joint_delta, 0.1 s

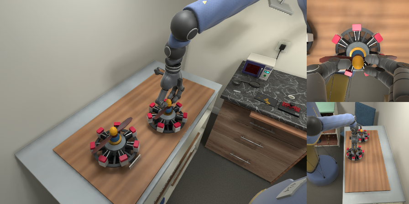R joints 130 35 -129 125 -62 19 -105, 628 -190 145, 0 -1 -100, 13 -99 0, 31, tips 0 -28 159, 15 26 160, -15 26 161. Torso joints 637. Base. Camera 249 267 672, 54 -51 -66, -66 -75 4

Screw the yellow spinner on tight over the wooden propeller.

R511494485501514503267501t500500500i500500500m500500500 B500500500
